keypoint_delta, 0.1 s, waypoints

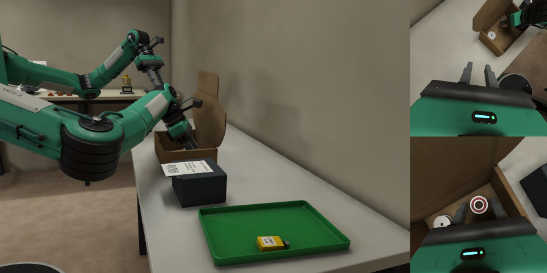R -18 297 827, 52 85 -3, -4 -1 -100, 55. L -180 105 1120, 45 82 -35, -61 0 -80, 30. Base. Camera 1156, 1 27 96, 100 -3 0

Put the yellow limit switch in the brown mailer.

R495482499500500498500499498 L500500500500499498500500498
